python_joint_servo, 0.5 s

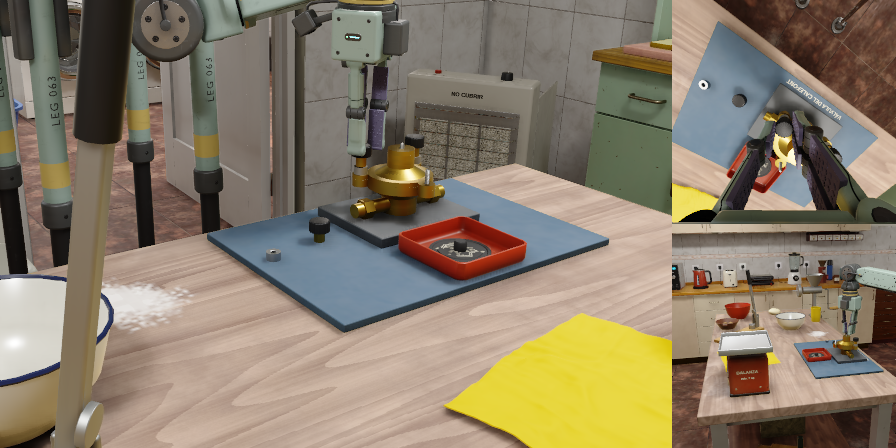R joints -62 104 74 114 71 98 95, 647 14 114, 0 0 -100, -49 87 0, 21. Torso joints 501. Camera 1341 -631 371, -70 61 -36, 65 76 2
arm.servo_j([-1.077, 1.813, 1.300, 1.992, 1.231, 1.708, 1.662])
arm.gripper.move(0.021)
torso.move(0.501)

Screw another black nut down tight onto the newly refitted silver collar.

arm.servo_j([-1.107, 1.918, 1.362, 1.995, 1.166, 1.605, 0.859])
arm.gripper.move(0.037)
